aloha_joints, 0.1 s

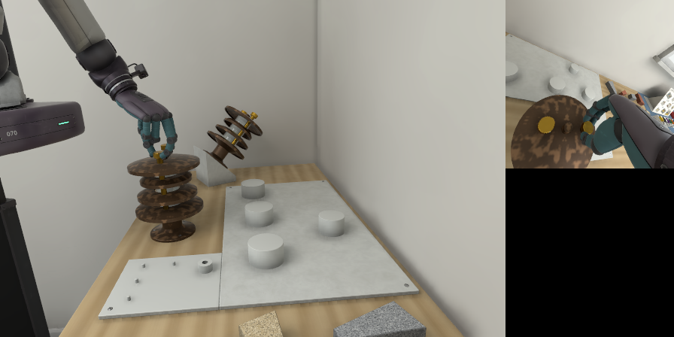R joints 26 43 66 143 65 -59 -48, 356 133 1034, 0 1 -100, 100 -8 0, 17, tips 15 31 124, 23 62 125, 6 63 125, -10 42 56, -22 42 51. Torso joints 834. Base. Camera 771 -494 1197, -29 91 -28, 96 29 -5
[0.454, 0.758, 1.154, 2.503, 1.140, -1.031, -0.836, 0.18, 0.015, 0.031, 0.124, 0.023, 0.062, 0.125, 0.006, 0.063, 0.125, -0.010, 0.042, 0.056, -0.022, 0.042, 0.051, 0.834, 0.000, 0.000, 0.000]

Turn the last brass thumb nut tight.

[0.216, 0.823, 1.120, 2.342, 1.539, -1.334, -0.490, 0.02, 0.017, 0.047, 0.119, 0.022, 0.055, 0.122, 0.006, 0.056, 0.123, -0.010, 0.042, 0.057, -0.021, 0.041, 0.051, 0.834, 0.000, 0.000, 0.000]
